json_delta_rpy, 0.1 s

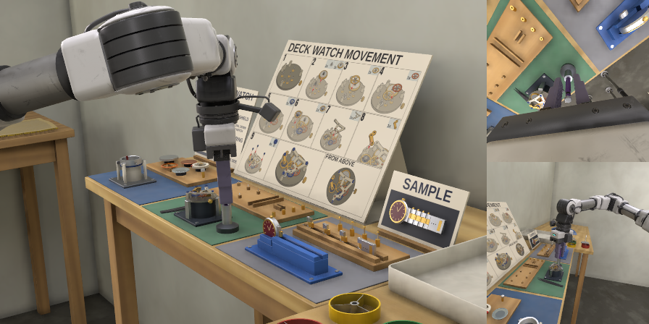R 676 103 905, 3 -2 -100, -25 -97 1, 22. Base. Camera 369 -1132 1281, 26 93 -25, 96 -28 -5

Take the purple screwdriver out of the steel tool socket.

{"arm": {"position": {"x": 0.0, "y": 0.2, "z": -0.8}}}
